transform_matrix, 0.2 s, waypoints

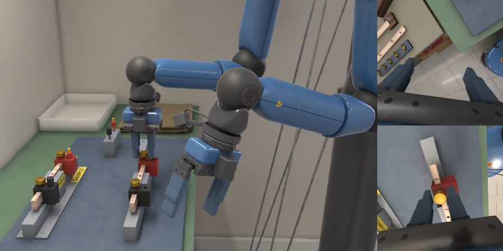R 447 -127 116, 0 0 -100, -94 34 0, 30. L 411 275 189, 37 7 -93, -82 -45 -36, 94. Base. Camera 562 908 597, -21 -91 -36, -98 22 0
right matrix: -0.336 -0.942 -0.001 0.447 -0.942 0.336 -0.003 -0.127 0.003 0.000 -1.000 0.116; gripper: 0.030
left matrix: 0.438 -0.818 0.374 0.411 -0.892 -0.448 0.066 0.275 0.113 -0.362 -0.925 0.189; gripper: 0.094
base: 0.000 0.000 0.000

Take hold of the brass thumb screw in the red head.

right matrix: 0.172 -0.985 0.000 0.447 -0.985 -0.172 -0.003 -0.127 0.003 0.000 -1.000 0.117
